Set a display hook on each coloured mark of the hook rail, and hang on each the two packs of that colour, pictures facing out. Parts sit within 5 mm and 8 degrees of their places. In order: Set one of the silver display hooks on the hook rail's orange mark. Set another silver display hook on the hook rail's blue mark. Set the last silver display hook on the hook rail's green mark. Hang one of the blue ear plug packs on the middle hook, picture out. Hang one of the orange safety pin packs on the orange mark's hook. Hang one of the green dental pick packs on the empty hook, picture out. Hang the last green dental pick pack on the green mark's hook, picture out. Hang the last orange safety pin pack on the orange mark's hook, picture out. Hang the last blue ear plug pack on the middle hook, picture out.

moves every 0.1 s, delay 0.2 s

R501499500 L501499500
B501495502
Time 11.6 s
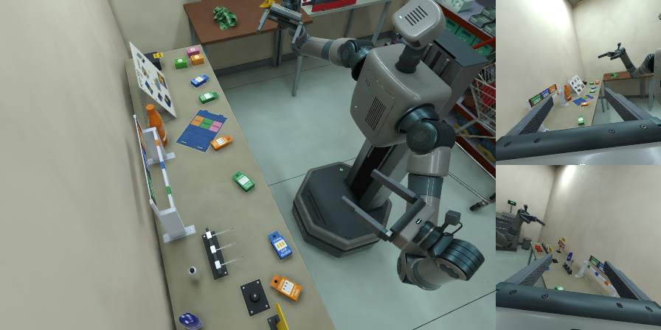C555 R530655507470507405407478528128e577723606 L578667351435507576576507565128e642742317

B502482506
B503466511
R499501507 B505455515
B505452516
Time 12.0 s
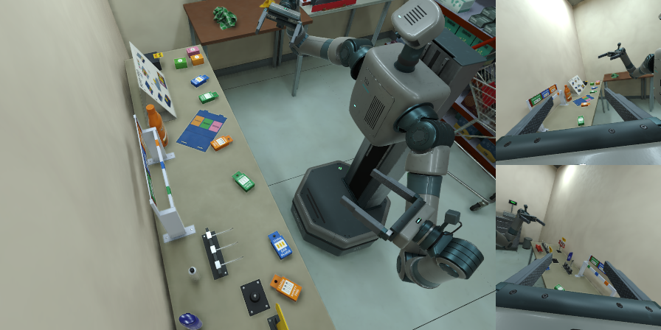C555 R527655510471508405406477526128e572723611 L578667355434506575575506566128e642742323

B505458514
B503471510
B502488505
hold
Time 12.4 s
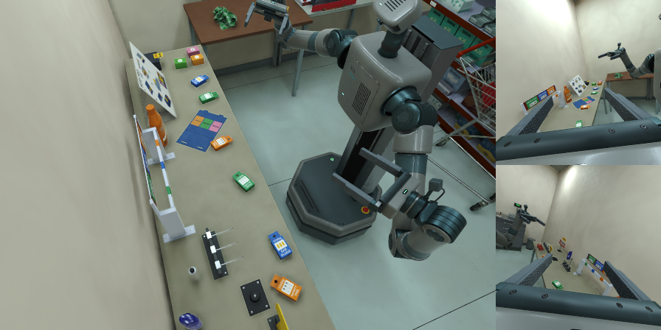C555 R517656524475507403405478523128e559723624 L574666371431508572572507569128e640742340

hold
hold
hold
hold
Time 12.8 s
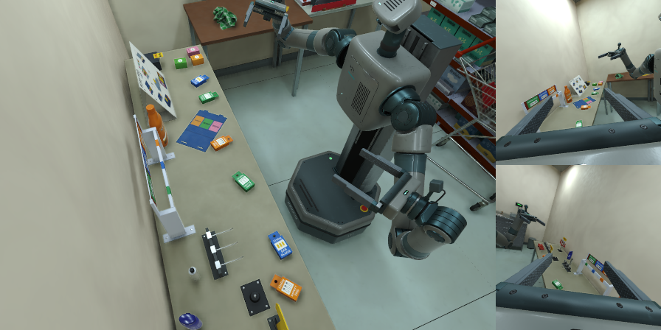C555 R518655522476507403405477522128e558723624 L575667369431507572572506569128e641742340

hold
hold
hold
L492493507502502502500
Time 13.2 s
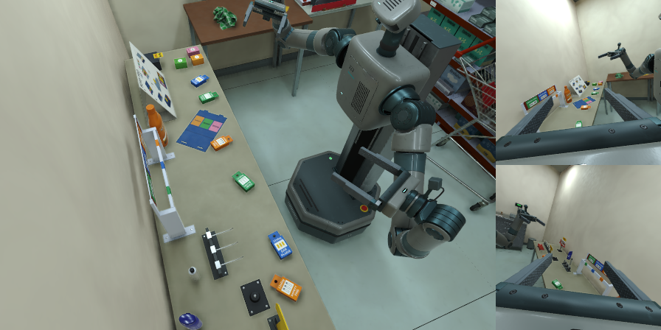C555 R517655523476507403405478522128e558723624 L574667370431507572572507569128e640742340

L482486514505504503500
L469477520512510504500
L460472519520515503500
L457472513527519500500
